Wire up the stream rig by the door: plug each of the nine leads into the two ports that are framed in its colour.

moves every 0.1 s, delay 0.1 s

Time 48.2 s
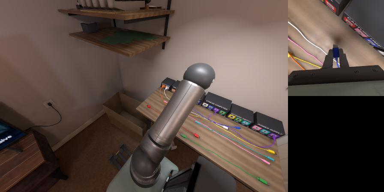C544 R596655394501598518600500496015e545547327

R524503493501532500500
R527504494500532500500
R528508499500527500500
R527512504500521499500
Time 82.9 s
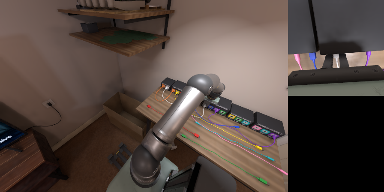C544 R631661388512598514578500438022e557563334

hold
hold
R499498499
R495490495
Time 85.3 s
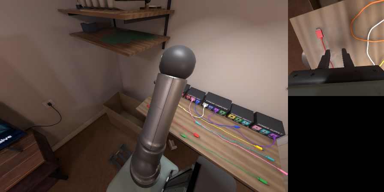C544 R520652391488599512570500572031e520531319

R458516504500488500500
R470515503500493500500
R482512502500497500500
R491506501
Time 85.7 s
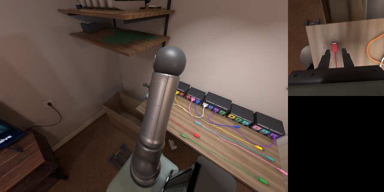C544 R508658392487599511562500578031e517533324

hold
hold
hold
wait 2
R502513498500501500500
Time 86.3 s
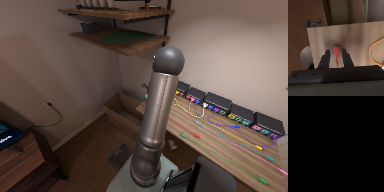C544 R507658392487599511562500578031e517533325

R504525496
R503527497
R502521499
R501512500
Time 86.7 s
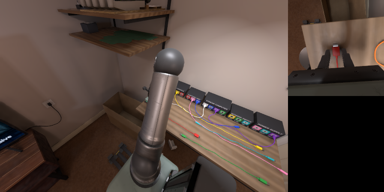C544 R509667391487599511563500578031e519538331

R500504500500500501469
hold
R500501500500500500500
hold
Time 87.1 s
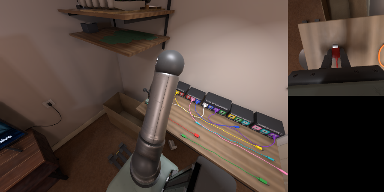C544 R509669391486598511563500577020e520538331

R501500500
R504491501500501500500
R510480503500503500500
R518471506500509500500
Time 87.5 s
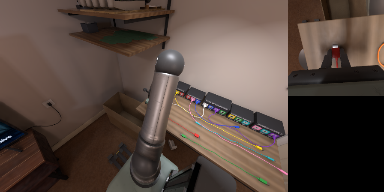C544 R510666391487598511564500577020e519536328

R527469509500516500500
R536478511500522500500
R542490513500525500500
R544498513500527500500
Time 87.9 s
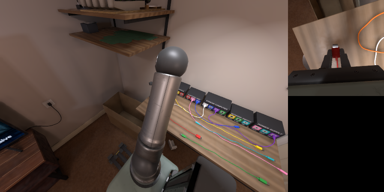C544 R524655396490598515582500557020e520534324

R543500513500528500500
R542500513500529500500
R542501513500530500500
R543500513500530499500
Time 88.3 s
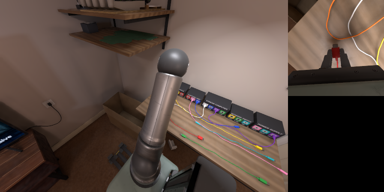C544 R545655402497598517600501510020e522537329

R543500513500530499500
R543500513501529499500
R543500513501528500500
R544501514500526500500
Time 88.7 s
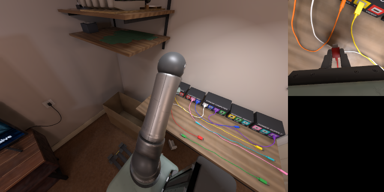C544 R565655408506598517594501465020e524543336

R544502515500524499500
R540507517500519499500
R534512518500514500500
R523514516501508500500
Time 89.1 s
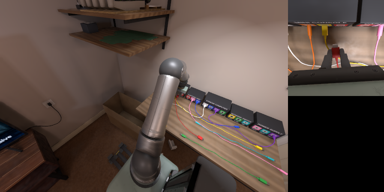C544 R581657415511598514580500441020e529554346

R513512511
R505506506
R501503502
hold
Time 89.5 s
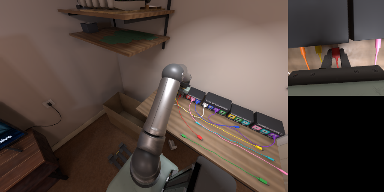C544 R586662419511598514578500437020e531559348

hold
R501499502
R503499503
R505499505
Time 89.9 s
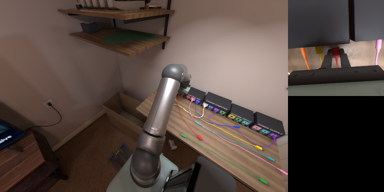C544 R586661419511598514578500437020e531559349

R505500506
R505500507
R506500508500499499500
R508500510
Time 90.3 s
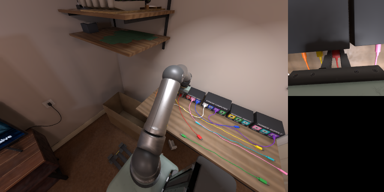C544 R588661421510599513578500438020e533562351

R509500510
R505500505
R501500501
R500500500
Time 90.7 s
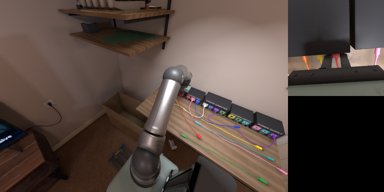C544 R588661422511599513578500438020e533562350

hold
hold
R500500499500500500510
R500500499500500500509
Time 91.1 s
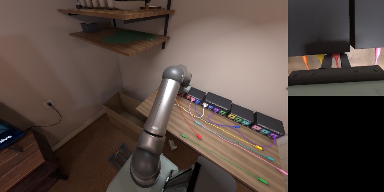C544 R588661422511598514578500438030e532562350

hold
R500500500
R498495498
R494486492
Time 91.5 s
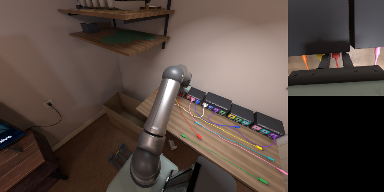C544 R588661421511598514578500438029e532561349

R491478481500503500500
R491474468500509500503
R494479457500516500500e486467474
R500489451500522500500e488473477
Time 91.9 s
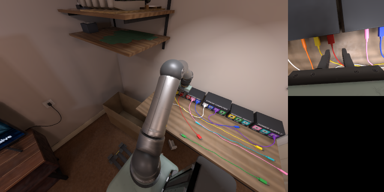C544 R585650405514598512566500425032e526548341

R505497449500527501500
R506500450499530501500
R507500451499532500500
R506500453499534500500
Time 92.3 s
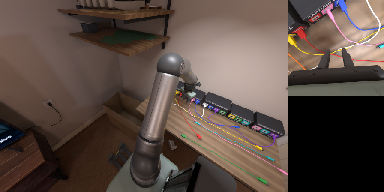C544 R587650383517598504524500403032e521541334

R506500453500534500500
R506500454500534500500
R506500455499534500500
R505500455499534500500
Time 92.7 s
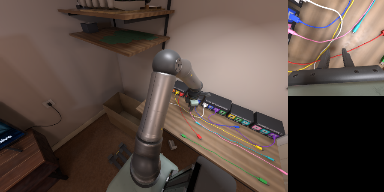C544 R590650363517598495472500404032e517538331

R506500453500534500500
R506500452500533500500
R506501451500532500500
R506504450500530500500
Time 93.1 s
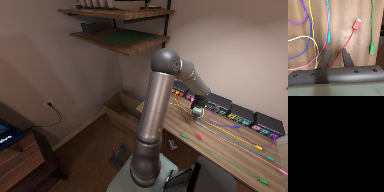C544 R593650341513598488428501430032e516537330

R506508453500526501500
R506514458499521501500
R505516466499514500500
R503513477500507500500
